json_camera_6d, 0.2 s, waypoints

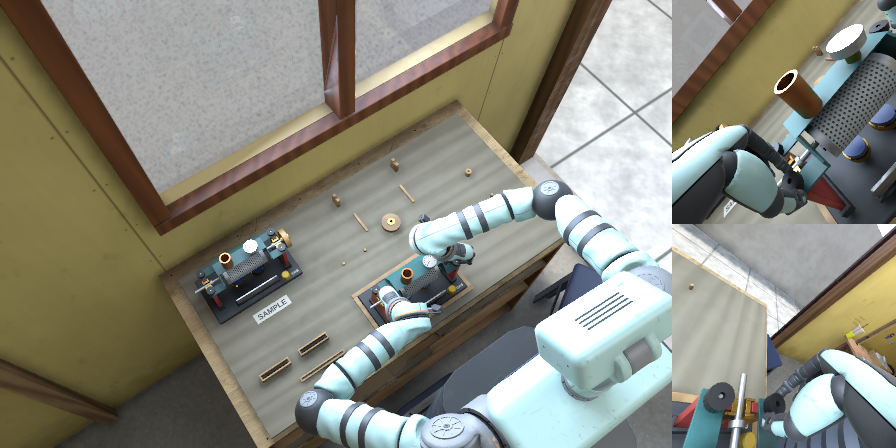R 317 98 1563, 2 43 90, 100 -2 -2, 11, tips 13 22 105, 13 55 106, 5 36 62. L 135 207 1516, 3 44 90, 50 77 -39, 10, tips 12 -22 105, 13 -54 106, 5 -36 62. Base. Camera 1609, -3 -44 -90
{"right": {"position": [0.317, 0.098, 1.563], "rotation": [-0.007, -0.901, 0.433, 1.000, -0.015, -0.016], "gripper": 0.011, "thumb": [0.013, 0.022, 0.105], "index": [0.013, 0.055, 0.106], "middle": [0.005, 0.036, 0.062]}, "left": {"position": [0.135, 0.207, 1.516], "rotation": [0.865, -0.461, 0.198, 0.501, 0.773, -0.390], "gripper": 0.010, "thumb": [0.012, -0.022, 0.105], "index": [0.013, -0.054, 0.106], "middle": [0.005, -0.036, 0.062]}, "base": [0.000, 0.000, 0.000]}

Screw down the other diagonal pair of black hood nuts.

{"right": {"position": [0.318, 0.098, 1.564], "rotation": [-0.013, -0.901, 0.434, 1.000, -0.021, -0.014], "gripper": 0.007, "thumb": [0.013, 0.027, 0.104], "index": [0.013, 0.051, 0.105], "middle": [0.005, 0.036, 0.061]}, "left": {"position": [0.135, 0.207, 1.517], "rotation": [0.862, -0.465, 0.202, 0.506, 0.770, -0.389], "gripper": 0.000, "thumb": [0.013, -0.026, 0.104], "index": [0.013, -0.049, 0.105], "middle": [0.005, -0.037, 0.062]}, "base": [0.000, 0.000, 0.000]}
